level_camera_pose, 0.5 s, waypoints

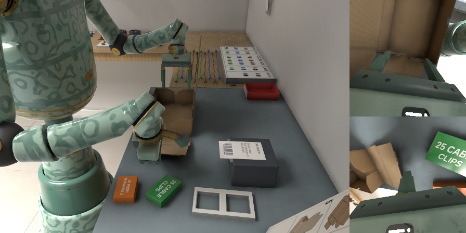R -58 474 595, 6 91 42, -10 42 -90, 0. L -2 435 990, -4 94 -34, -99 0 11, 89. Base. Camera 518, -1 50 87, 100 2 0
R486618399506591542490542410000 L500609498496594466401500511089 B500500500

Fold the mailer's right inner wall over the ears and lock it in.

R486620403506591542490542410000 L499611497496594466401499511090
